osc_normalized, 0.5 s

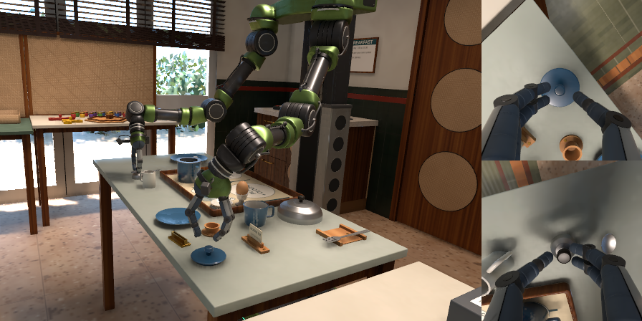R 649 -239 46, 0 0 -100, -12 -99 0, 26, tips 0 -22 145, 12 20 147, -12 22 146. L 686 516 71, 14 14 -98, 71 -71 0, 34, tips 0 26 146, 12 -25 147, -12 -25 147. Base. Camera 1059 1275 448, -50 -84 -23, -86 50 5

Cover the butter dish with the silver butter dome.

[0.000, 0.000, 0.000, 0.000, 0.000, 0.000, 0.85, 0.000, 0.038, 0.000, 0.000, -0.037, -0.005, 0.000, -0.036, 0.000, 0.000, 0.000, 0.000, 0.000, 0.000, 0.000, 0.46, 0.000, 0.000, 0.000, 0.000, 0.000, 0.000, 0.000, 0.000, 0.000, 0.000, 0.000, 0.000]
